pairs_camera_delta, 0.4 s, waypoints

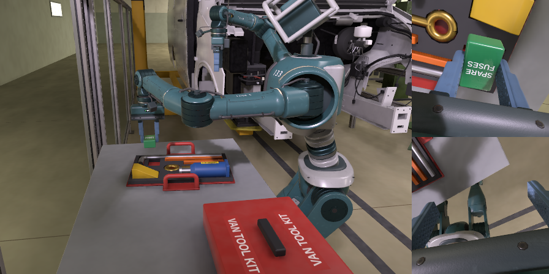R 52 -293 1420, 0 95 32, 14 -32 94, 110. L -196 6 1189, 1 95 32, -99 5 -11, 39. Base. Camera 518, 0 -95 -32

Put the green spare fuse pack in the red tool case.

R: position x=+0 y=+0 z=+0 rotation rx=-0.1 ry=+0.0 rz=+0.0 | L: position x=+2 y=+30 z=+68 rotation rx=+0.0 ry=+2.4 rz=+0.8 grip=-8
